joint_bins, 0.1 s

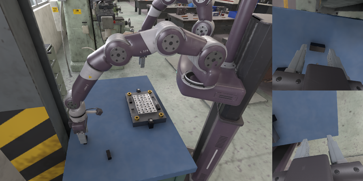R joints 10 15 64 73 0 28 -40, 420 -249 149, 0 0 -100, 51 -86 0, 45. L joints 23 70 21 54 0 35 4, 516 383 42, 0 0 -100, 46 -89 0, 52. Torso joints 824. Base. Camera 138 762 649, 25 -78 -58, -95 -31 2

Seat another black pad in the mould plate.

128 128 128 128 128 128 128 122 128 131 127 125 128 128 128 142 128 128 128 128
